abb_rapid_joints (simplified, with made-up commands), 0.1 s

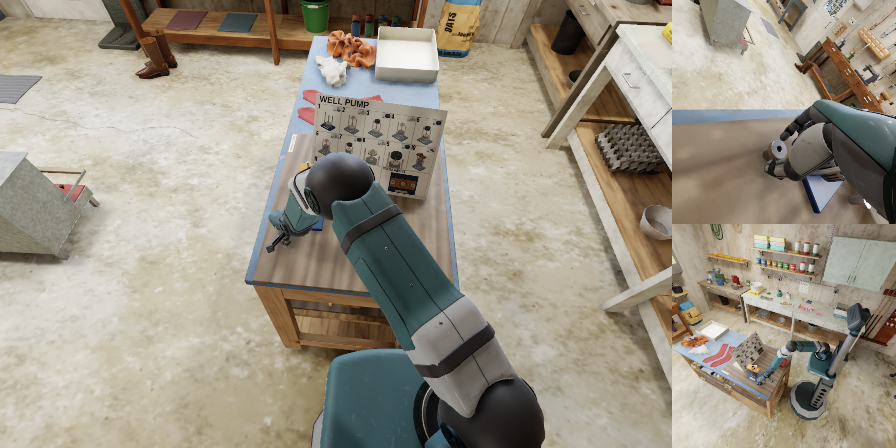R joints -39 67 89 -13 0, 534 401 51, 0 0 -100, 78 62 0, 24, tips 15 20 125, 15 74 126, 7 44 75. Torso joints 806. Base. Head 6 56. Camera 11 180 925, 56 6 -83, 10 -100 0
MoveAbsJ [-38.8,67.1,88.6,-12.5,0.2], v10, fine, tool0;
g_MoveTo 24.4;
Set_thumb [15.2,19.5,124.7];
Set_index [15.0,74.0,125.6];
Set_middle [6.6,43.7,74.7];
Set_torso [805.7];
Set_base [0.0,0.0,0.0];
Set_head [5.7,56.1];

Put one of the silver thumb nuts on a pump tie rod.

g_MoveTo 6.2;
Set_thumb [15.2,33.5,124.7];
Set_index [15.0,61.0,125.6];
Set_middle [6.6,43.7,74.8];
Set_head [5.7,56.0];
